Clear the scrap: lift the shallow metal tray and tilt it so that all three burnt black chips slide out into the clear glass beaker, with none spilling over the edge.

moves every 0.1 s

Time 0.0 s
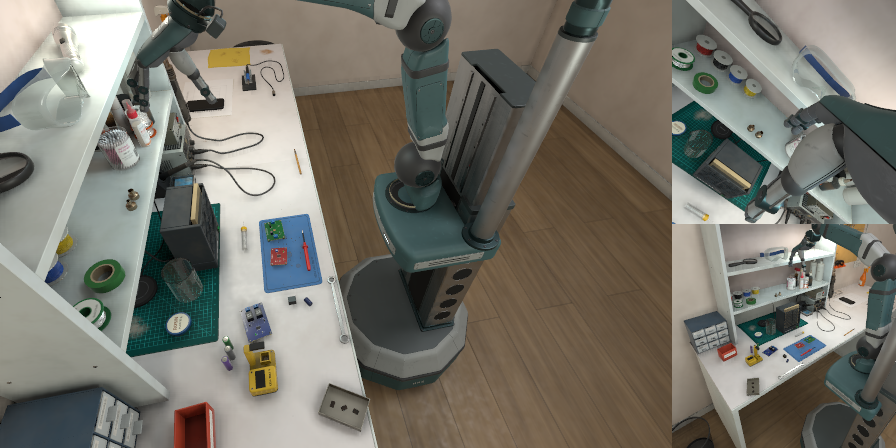C550 R429587398500600500402500481096t515488623i521606624m504606625e539563423

Rt500501500i500499500m500499500
R503503495500499500500t500505501i500495501m500495500
R509507488500497500500t500504501i500494501
R516514478500494500500t500508501i500493501m500495500
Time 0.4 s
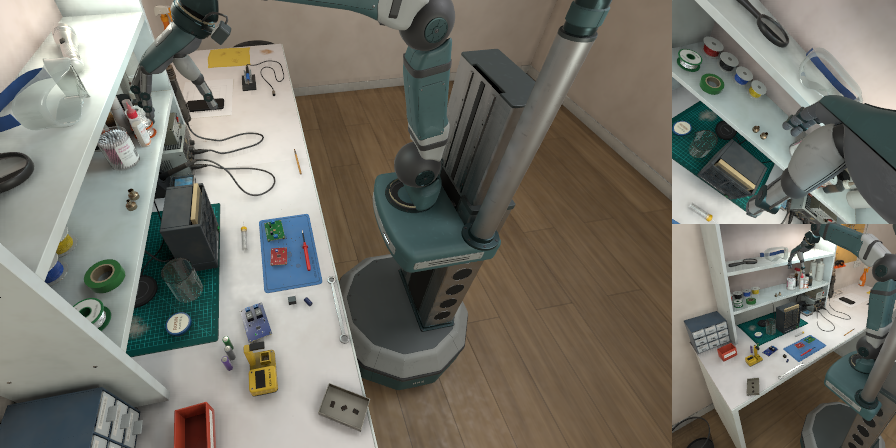C550 R431589395500600500402500478094t515492624i521600625m504602625e541562423

R523520469500491500500m500495500
R528526460500489500500m500495500
R532529455500488500500t500504500i500498500m500498500
R533532454500487500500t500509501i500493501m500497500
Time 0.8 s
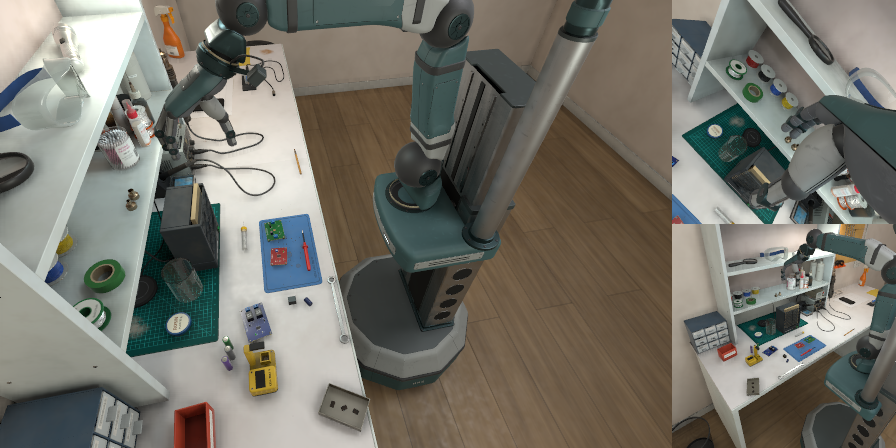C550 R443601379499600501407500462083t515499625i521596626m504598625e549562424

R533533453500486500500t500499500i500500499m500499500
R533534453500486500500i500501500
R533535453500486499500
R533535454500487500500
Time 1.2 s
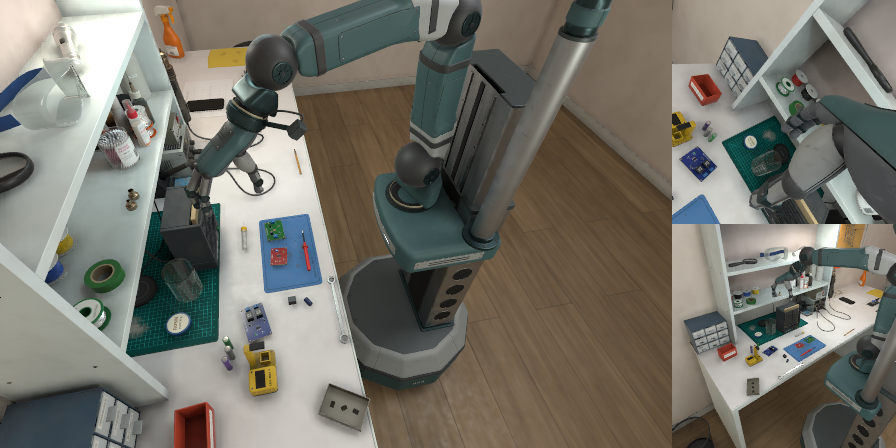C550 R456615360499600502417500445083t515498625i521596626m504596625e553562426

R533536454499487500500
R533538455500487500500
R532539455500487500500
R531540455500487500500
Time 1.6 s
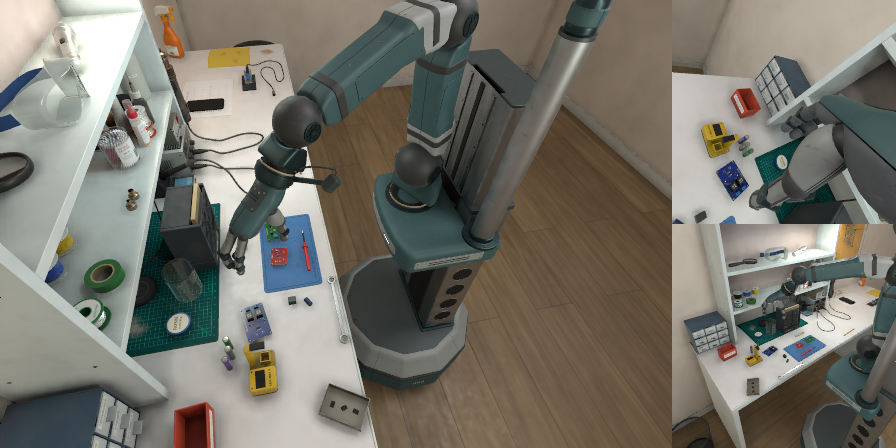C550 R469632343499600502429500430084t515497625i521596626m504596625e551562425

R532540456500488500500
R532541457499488500500
R531542458499489500500
R530544458500489500500
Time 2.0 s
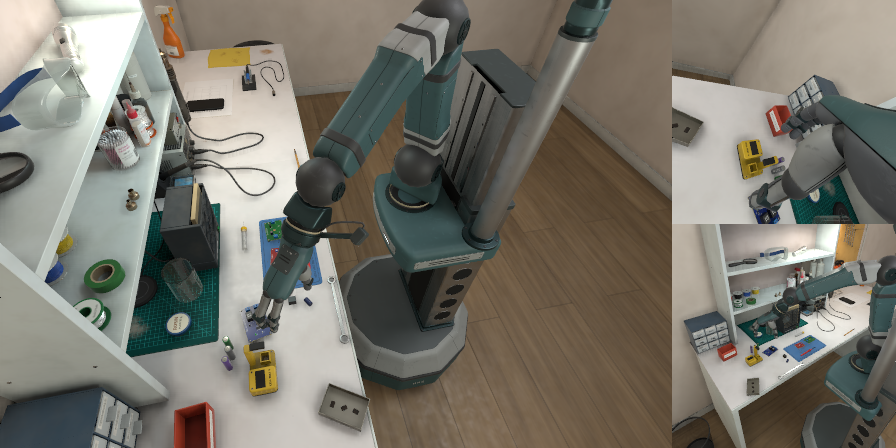C550 R481649326498600501442500419084t515497625i521596626m504596625e546562417

R530545459500489500500
R530546460500490500500
R529547462499491500500
R526546464499492500500
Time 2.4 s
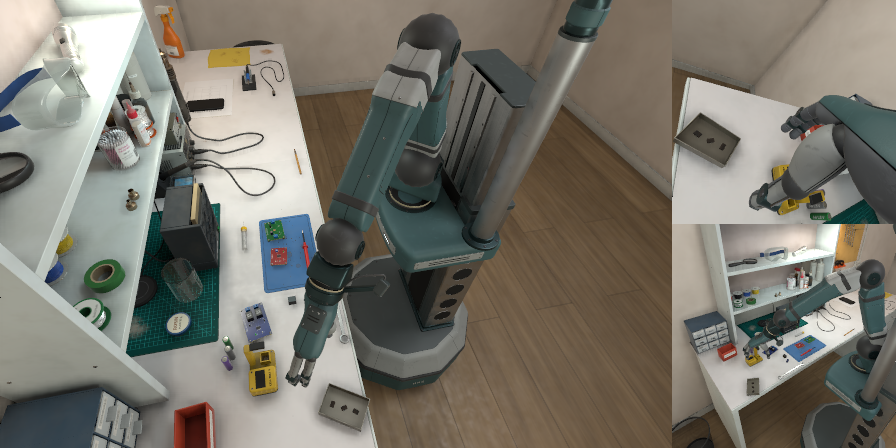C550 R491666312498600502453500412084t515497625i521596626m504596625e539566403

R523543468499493500500
R519535475500494500500
R514526483500496500500
R508515490499498500500
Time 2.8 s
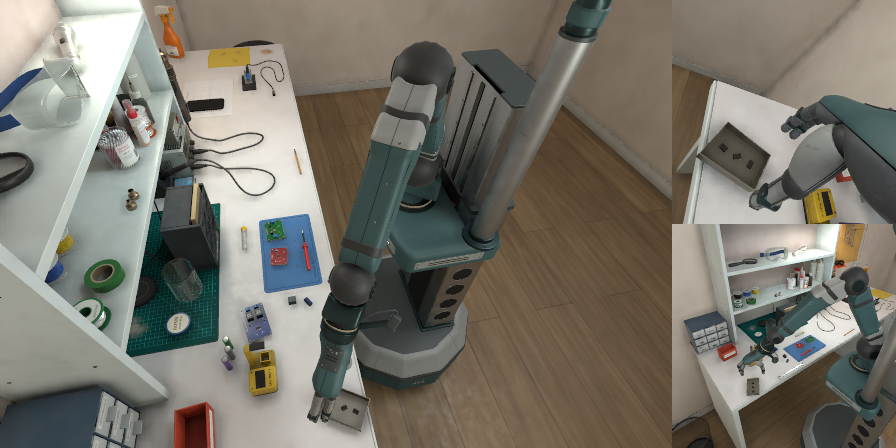C550 R499682301498600502462501408084t515497625i521596626m504596625e536571390

hold
hold
hold
R500501500
R501506499
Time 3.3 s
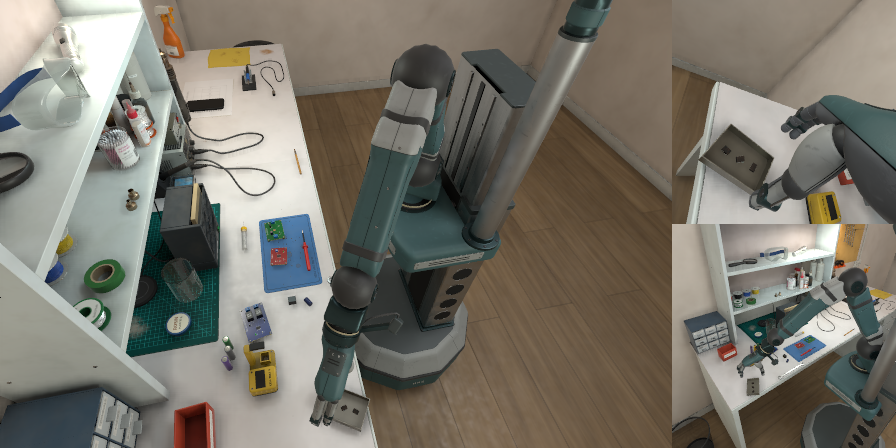C550 R499683300498600501462500408084t515497625i521596626m504596625e535572389

R501513499
R501520500
R501524500500501499500
R500523500
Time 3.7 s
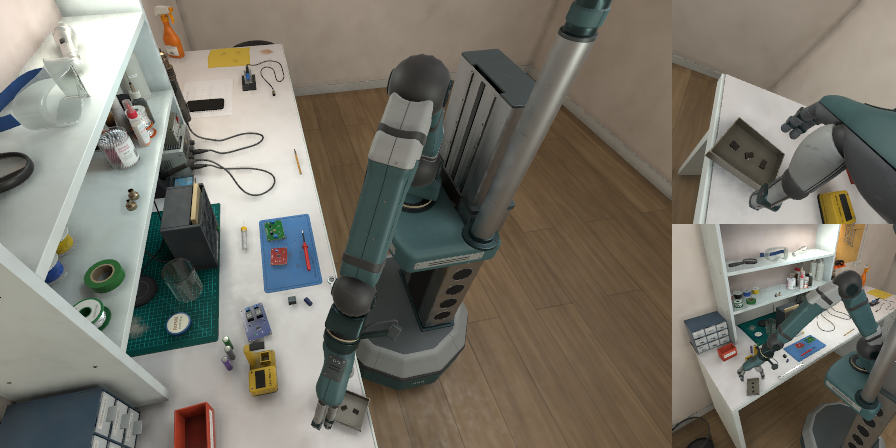C550 R500690300499600501461500408084t515497625i521596626m504596625e534575384

R500519500500500500500
R500514500
R500509500t500505500i500496500m500494500
R500505500t500511500i500490500m500488500
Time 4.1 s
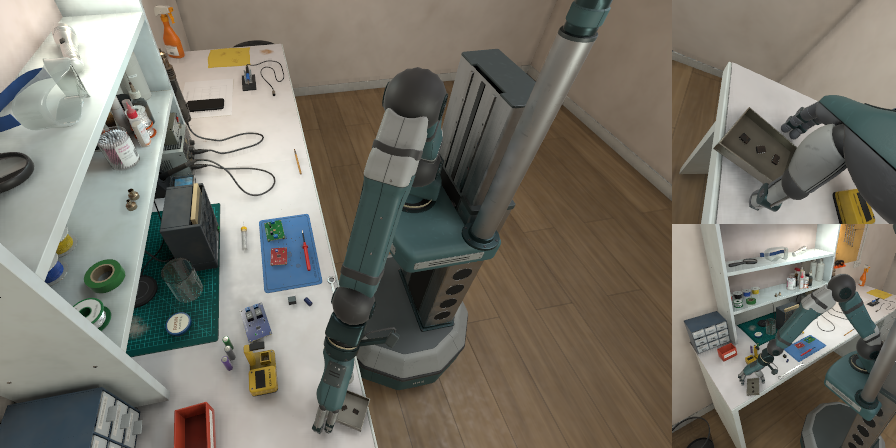C550 R500697300499600501461500408082t515498625i521595626m504596625e532577380

R500502500t500511500i500490500m500488500
Rt500510500i500490500m500488500
Rt500510500i500490500m500495500
Ri500496500m500495500
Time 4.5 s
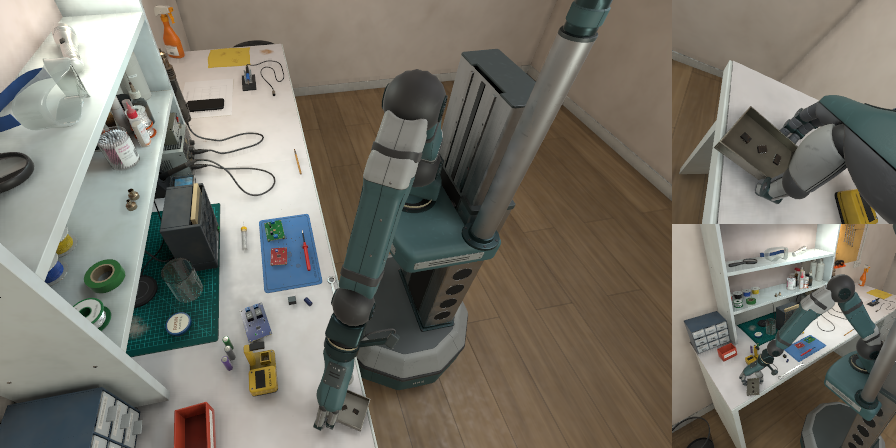C550 R500697300499600501461500408058t515510625i521582626m504582625e532578380

Rt500497500i500500499m500501500
Rt500504499i500497499m500497499
R500494501t500511499i500492499m500495499
R499488501t501518498i500490499m500493499
R498480502
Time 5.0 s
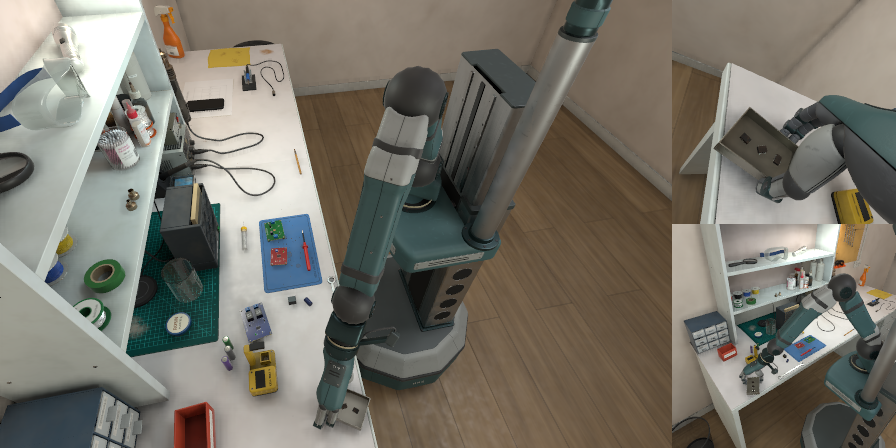C550 R500695300498600501461500408056t515510624i521581625m504581625e532576382

R497474503500501500500t501519498i499489499m500492499
R493469506500502500500
R488468510500503500500
R485473512500504500500
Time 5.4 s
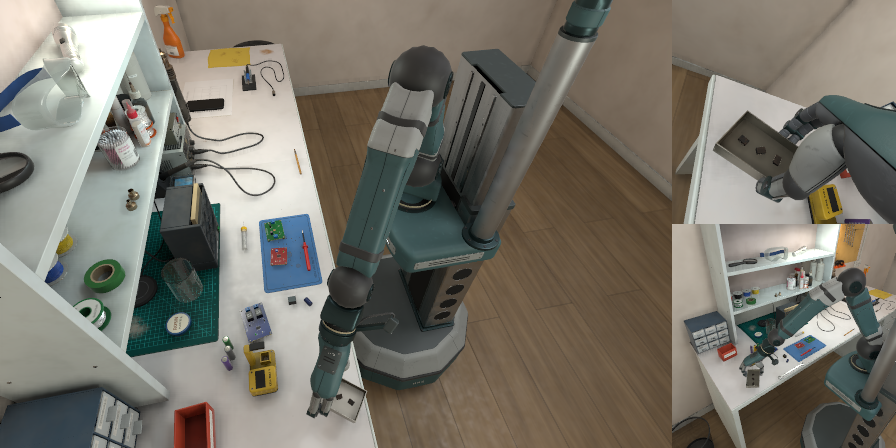C550 R497683303498600501459500409055t515511624i521580625m504581625e535572390

R485479513500504500500
R487487511500504500500
R491492508
R495496504
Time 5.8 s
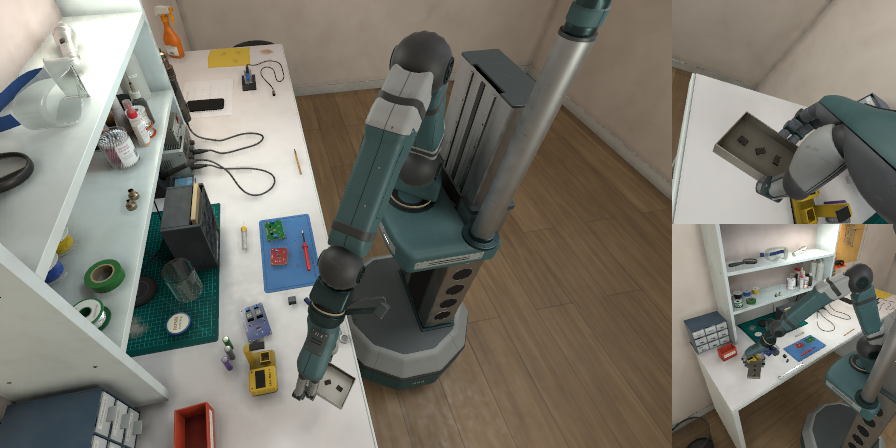C550 R492676307499600501454500411055t515511624i521580625m504581625e535569395

hold
hold
hold
R493496506501502499500
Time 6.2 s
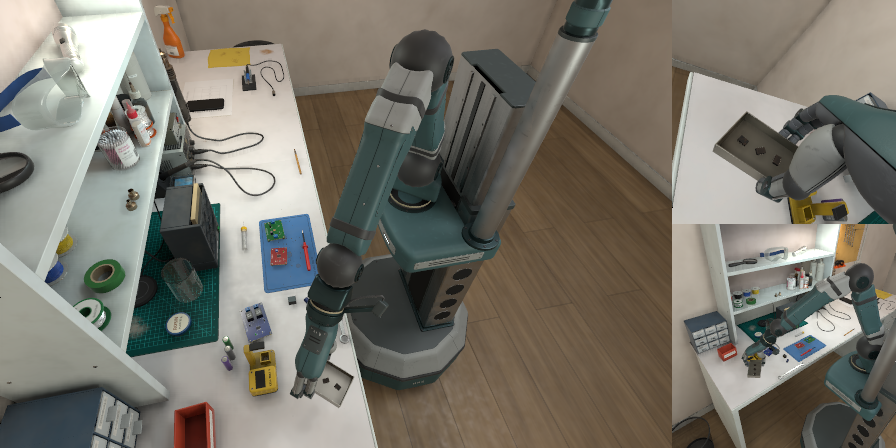C550 R491676308498600501454500411055t515511624i521580625m504581625e535569395

R485491512502505498500
R475485520503509497500
R467480526506510495500
R462478530511505496500
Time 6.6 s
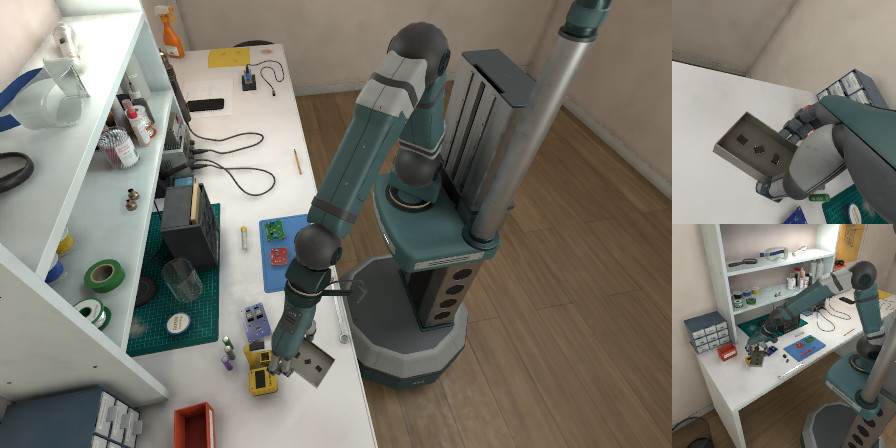C550 R480669317504600508444509418055t515511624i520580625m504581625e534568399

R459478531515497498500
R462480530516488502500
R466483528515480505500
R469485527514475507500
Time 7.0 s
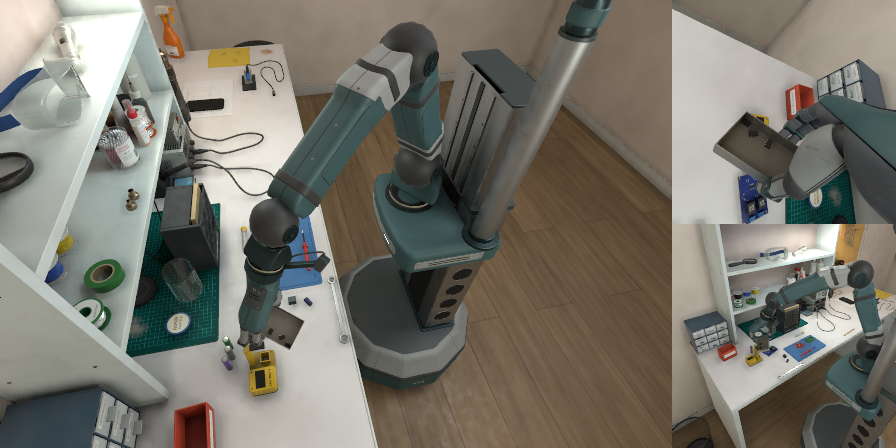C550 R465661329496595529461526412055t515511624i520580625m504581625e530568401

R469486526512474508500
R470488527511474509500
R471489527510474510500
R471490527509474511500
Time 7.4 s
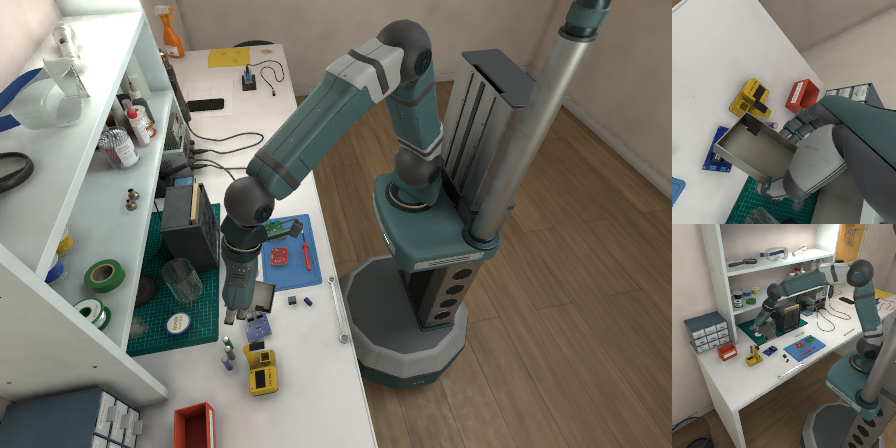C550 R454656339474589537488535407055t515511624i520580625m504581625e528568403

R471490528508474512500
R471492529508475513500
R471494529507476515500
R471496529506478518500
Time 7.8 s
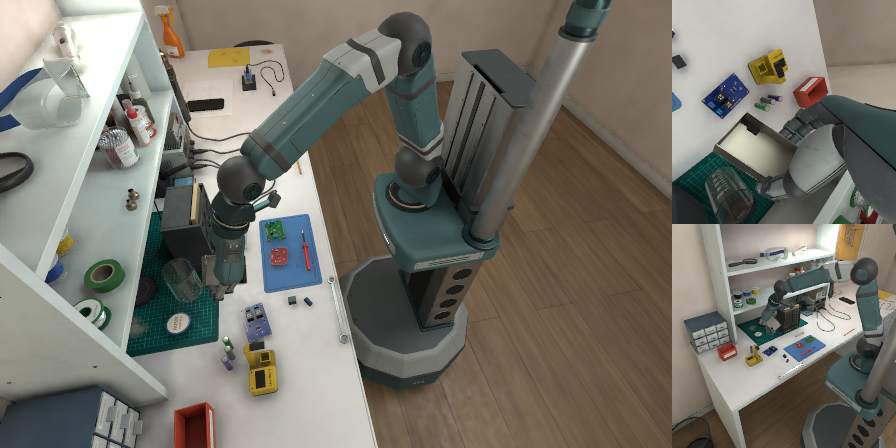C550 R439652351441575530515547413055t515511624i520580625m504581625e529567408

R472497529505480521500
R474498527504483522500
R478500524504487521500
R483501518503492517500
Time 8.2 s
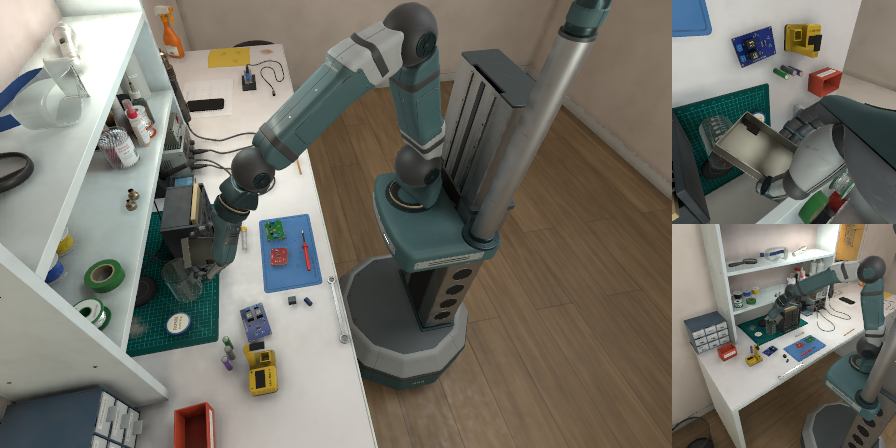C550 R428651361416552518519558420055t515511624i520580625m504581625e532565413

R489501512501495512500
R494500506t500518498i501489499
R498500503
R499500501500500500500
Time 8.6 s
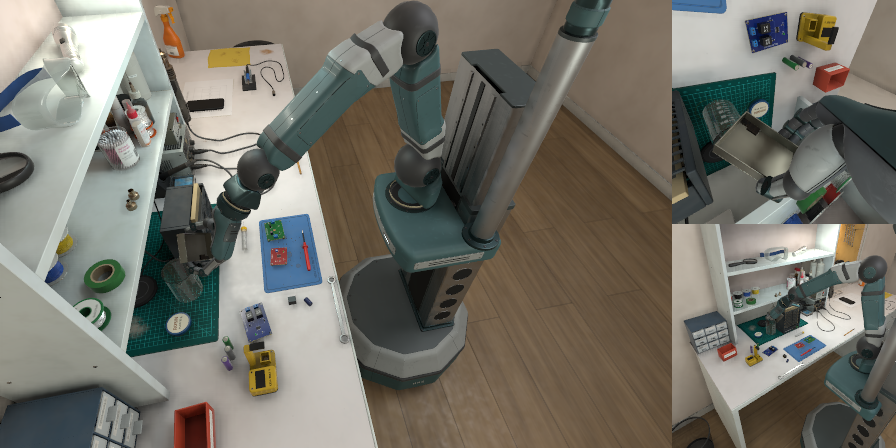C550 R426651363412545516516559421055t515511624i522580625m504581625e532565414

hold
R499500500
R494502500500500502500
R487504500500499505500
R479507499500498508500
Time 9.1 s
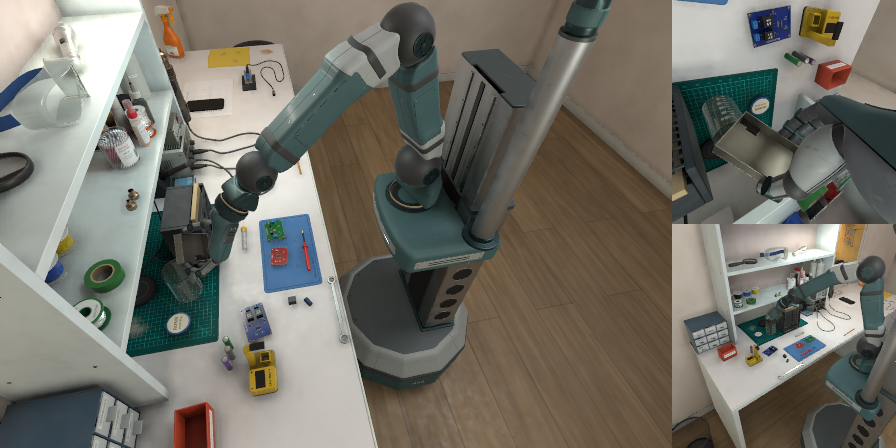C550 R423652363410542515515560421055t515511624i522580625m504581625e531565413

R474509499500498511500
R473510499499497514500
R475510499499497517500
R481509500499497517500
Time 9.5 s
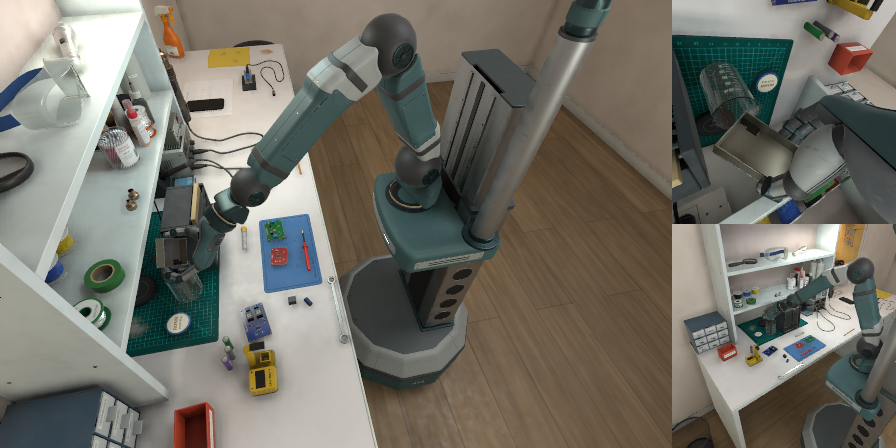C550 R413654362404527512507561421055t515511624i522580625m504581625e522569410

R488507500500497517500
R496505501500497516500
R501504501499497515500
R505503501499498514500
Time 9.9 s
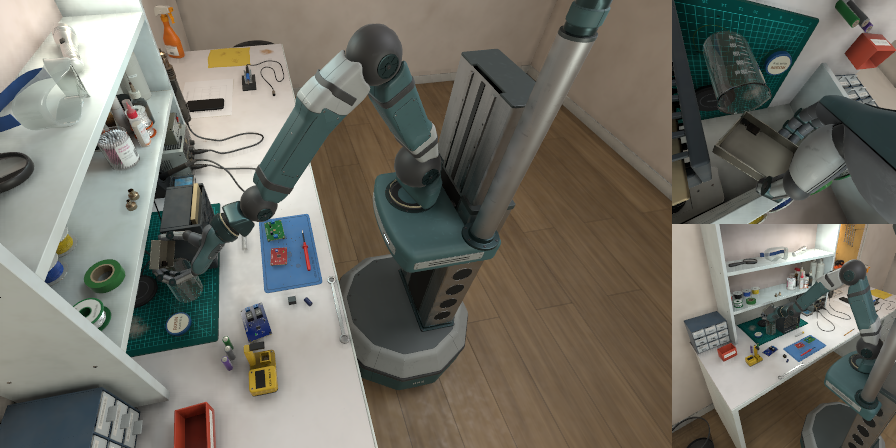C550 R409657362400501507495561421055t515511624i522580625m504581625e517571407

R506502501499498513500
R507502501499498512500
R507502501500498512500
R506502501500499513500
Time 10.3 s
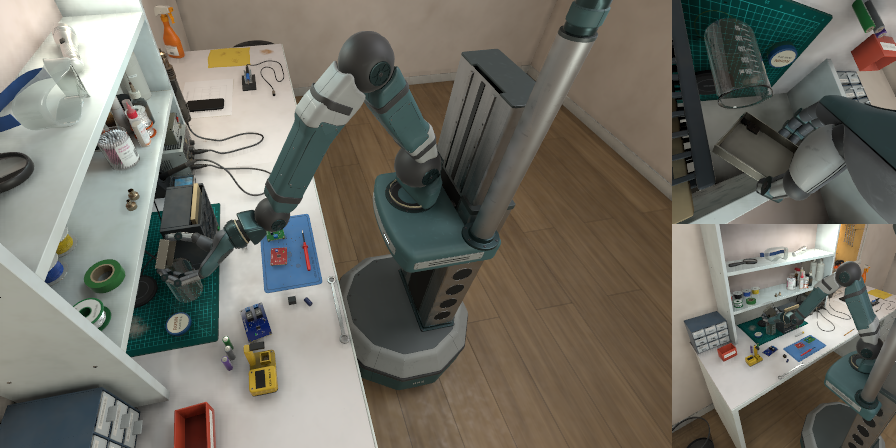C550 R412657363402483504487558420055t515511624i522580625m504581625e513574405

R506502501499499513500
R506503501499499512500
R506502501499499512500
R505502501499500510500
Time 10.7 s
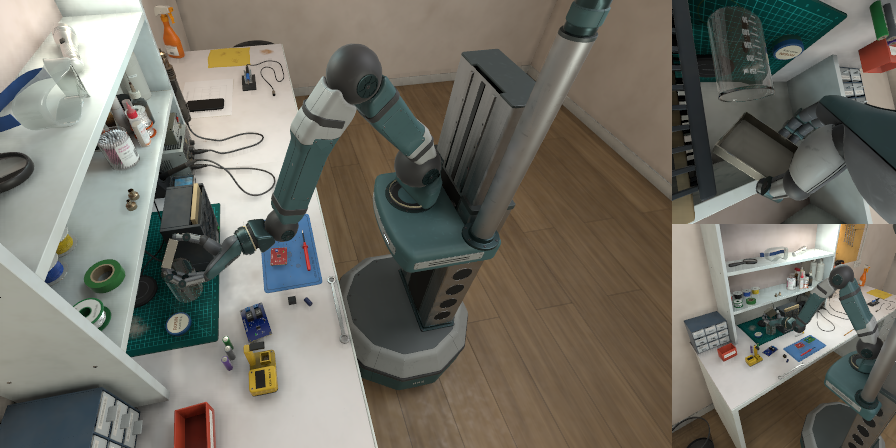C550 R414657363406466503478554419055t515511624i522580625m504581625e508578402

R504502501499500508500t502519498i499489499
hold
hold
hold
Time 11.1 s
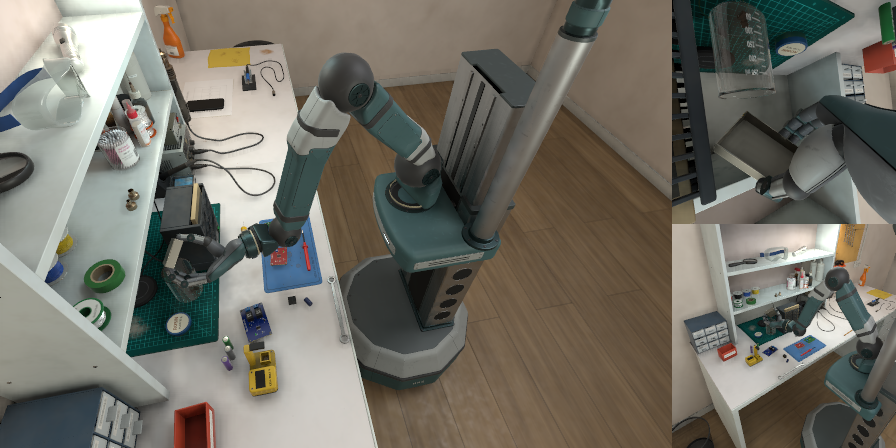C550 R415657363409459503474551418055t516511624i521580625m504581625e505580401

R508496501497499497500
R518493501493498493500
R529488498489497487500
R536487494485496482500
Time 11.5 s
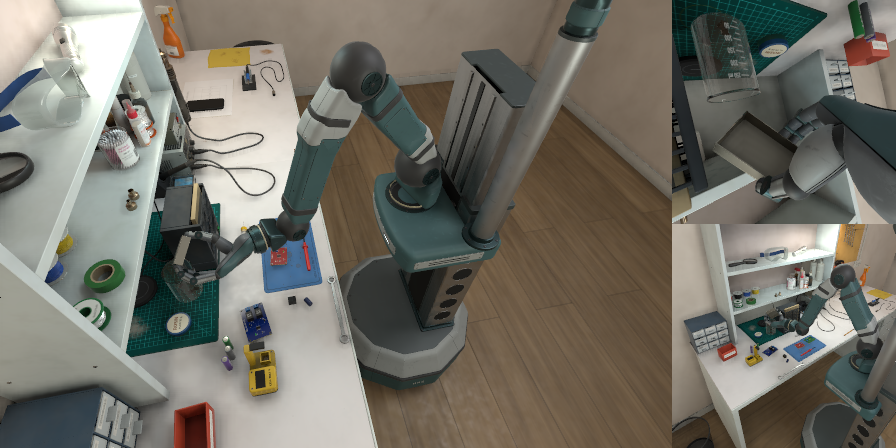C550 R420656363406466504479547414055t516511624i521580625m504581625e512575403

R540487490482496478500
R540489486481496476500
R537491482480497474500
R535493480481498473500
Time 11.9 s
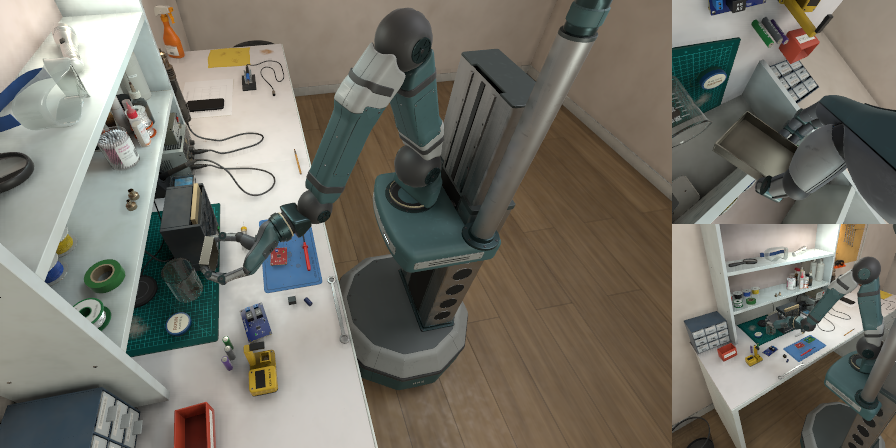C550 R438652358400504503498524403055t516511624i521580625m504581625e532565411

R533496478482500472500
R532497476482501471500
R530498474483502471500
R529499473485504471500
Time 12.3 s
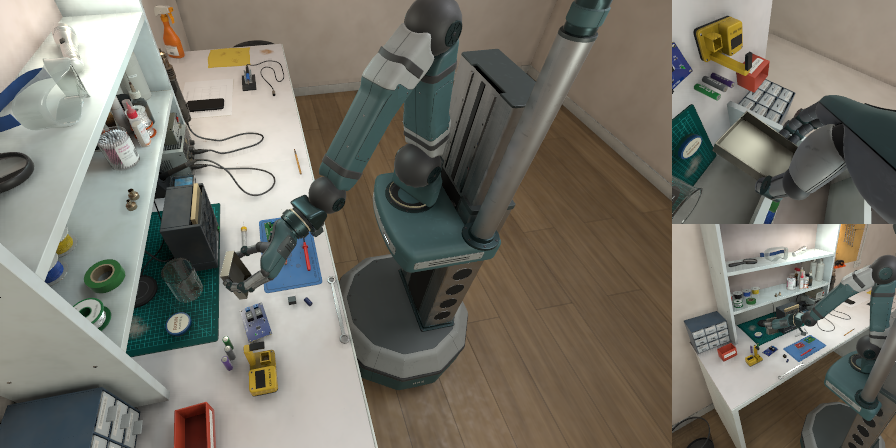C550 R450652350408539499501501400055t516511624i521580625m504580625e544562418

R528502472486505471500t500519498
R528503471486507471500
R528505470487508470500
R527507469489509471500
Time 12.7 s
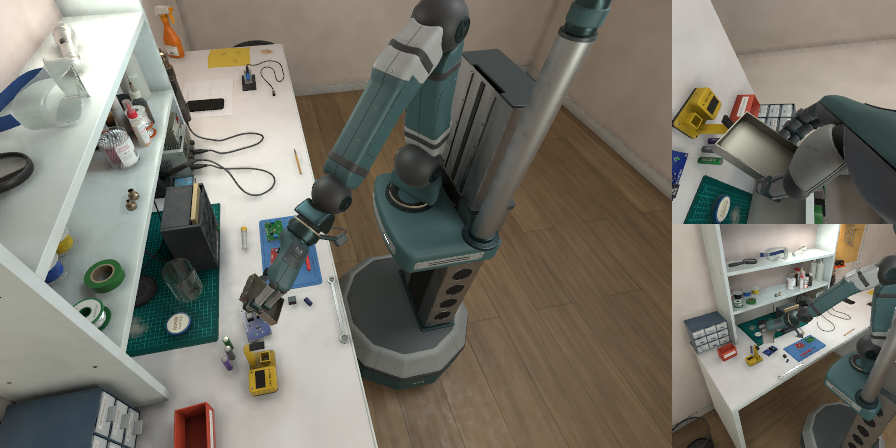C550 R463654338432573494489482402055t515511624i521580625m504581625e546562419

R526509468490511471500
R526511468491512471500
R527514467493513471500
R528517466494514472500
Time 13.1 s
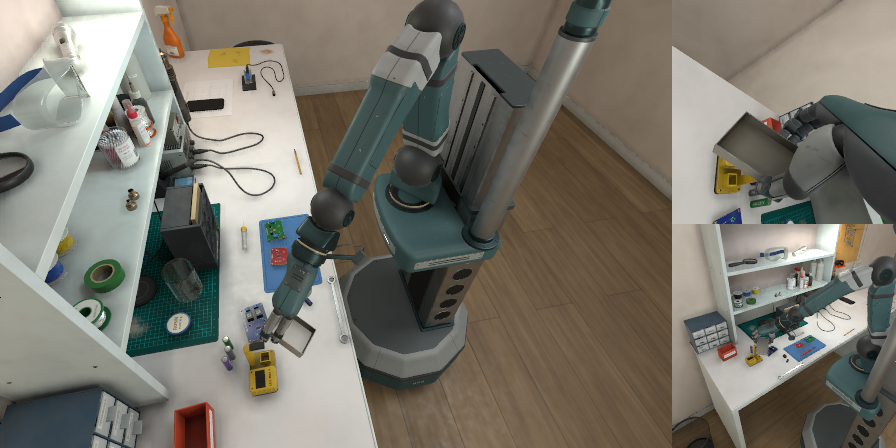C550 R476660323472596491460480410055t515511624i521580625m504581625e542563413

R528522466495515473500
R529528466496515475500
R529535466498513479500
R527541468499510483500
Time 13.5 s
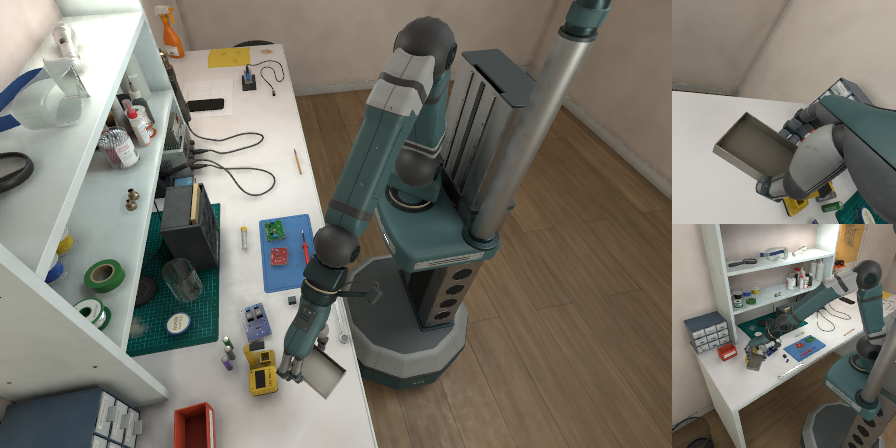C550 R489672309505599489438494422055t515511624i521580625m504581625e537567400

R523545475499504490500
R518545483
R511538491499498500500
R506530496
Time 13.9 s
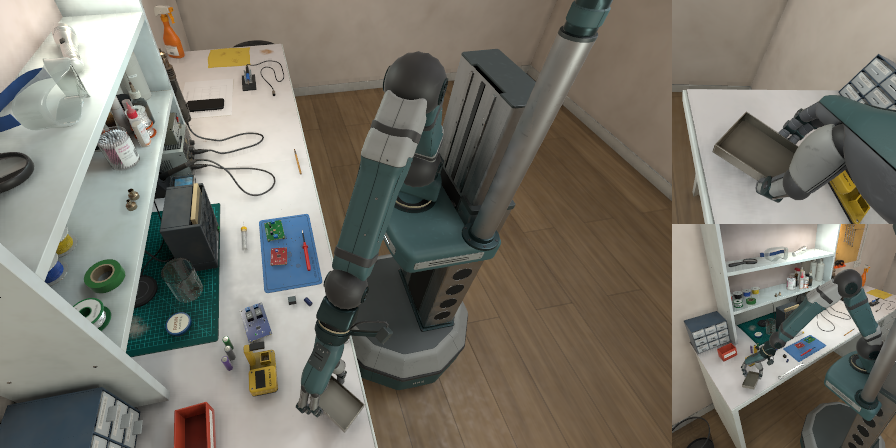C550 R497690301514598488435500424055t515511624i521580625m504581625e532574385

R503521498
R501514499500500500500
R500507500
hold
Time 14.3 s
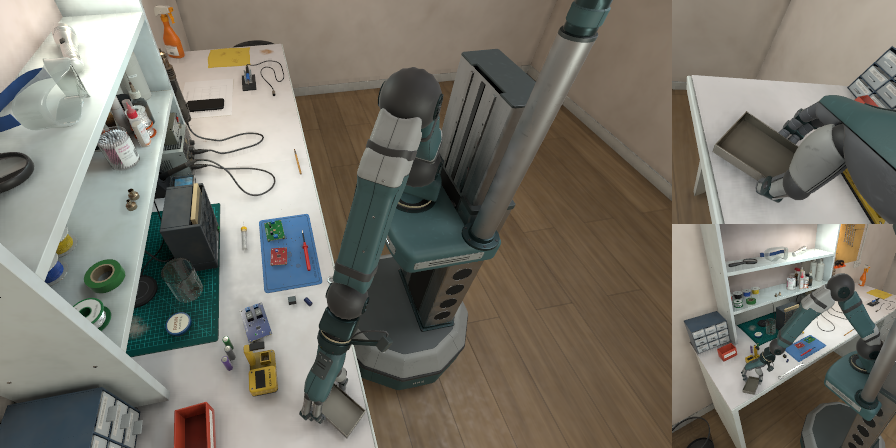C550 R497697301514598488436500423055t515511624i521580625m504580625e530577381

hold
R500501500t500509499i500495499m500496499
Rt500499500i500499500m500499500
R500495500t500498500i500502500m500502500
R500488501t500496500i500504500m500504500
R500475500t500491500i500512500m500512500
